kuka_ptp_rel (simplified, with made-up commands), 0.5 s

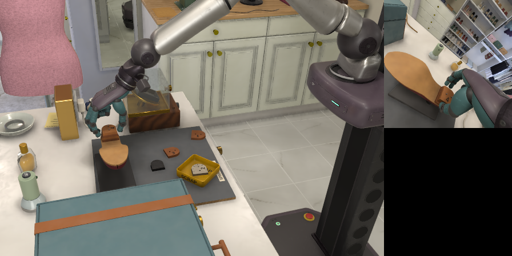R joints 10 59 8 64 -5 20 -5, 768 -48 132, 1 -2 -100, 100 2 1, 45, tips 15 17 124, 24 77 126, 7 77 125, -10 41 65, -22 40 58. Torso joints 759. Camera 815 889 734, -25 -80 -54, -96 28 2

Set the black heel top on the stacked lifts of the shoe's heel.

PTP_REL {A1 -1.14, A2 -9.87, A3 -1.03, A4 13.58, A5 0.51, A6 -3.60, A7 2.22}
GRIP(45.1)
SET_ring({ring_x 0.0, ring_y -1.1, ring_z 0.5})
SET_little({little_x 0.6, little_y -0.1, little_z 2.0})
